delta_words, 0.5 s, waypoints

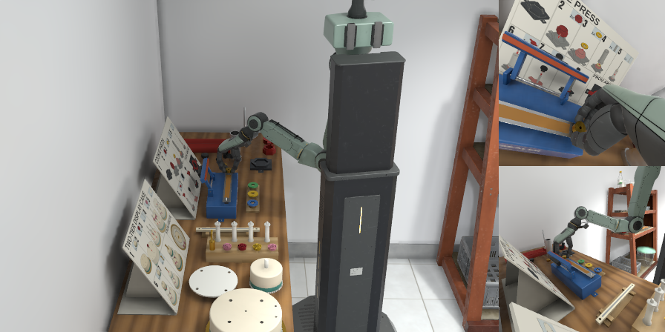R -84 1294 2361, 0 100 0, -94 0 33, 17, tips 23 38 148, 30 75 150, 8 73 149, -13 49 78. Base. Camera 1388, 0 48 88, 100 0 0

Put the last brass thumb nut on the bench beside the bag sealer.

R up 6 ccw 8 close 17t498530488i498483494m500486494r500500494 B500500500
